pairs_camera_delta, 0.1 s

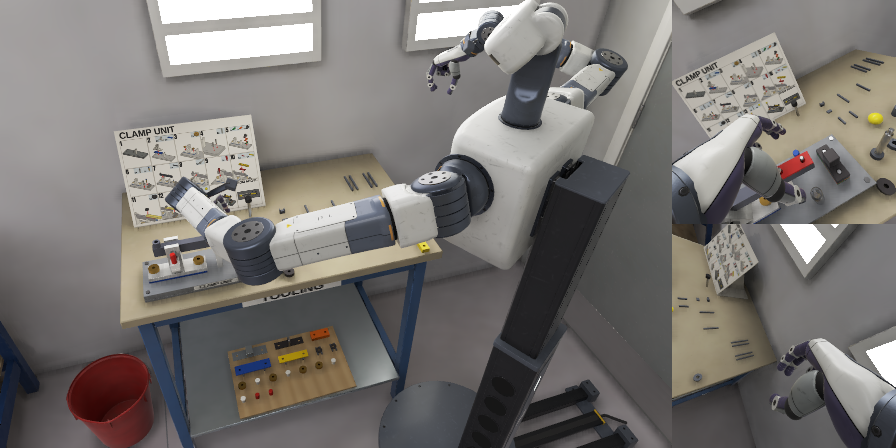R 321 -412 1506, -1 77 64, -85 -35 40, 36, tips 15 21 124, 24 72 125, 6 72 125, -10 40 66, -22 39 59. L -298 -5 1337, 27 67 69, 23 65 -72, 88, tips 15 4 124, 23 -100 125, 6 -100 125, -10 -40 66, -22 -39 60. Base. Camera 1015, 2 -77 -63

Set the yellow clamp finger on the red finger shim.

R: position x=+0 y=+0 z=+0 grip=+1 thumb thumb_x=+0 thumb_y=-1 thumb_z=+0 middle middle_x=+0 middle_y=+0 middle_z=+0 little little_x=+0 little_y=+0 little_z=+0 | L: position x=+32 y=-19 z=-6 rotation rx=+1.3 ry=+2.4 rz=+4.1 grip=-23 thumb thumb_x=+0 thumb_y=-13 thumb_z=+0 index index_x=+0 index_y=+12 index_z=+0 middle middle_x=+0 middle_y=+12 middle_z=+0 ring ring_x=+0 ring_y=+0 ring_z=-1 little little_x=+0 little_y=+0 little_z=+0 | base forward=+0 left=+0 turn_left=+0.0
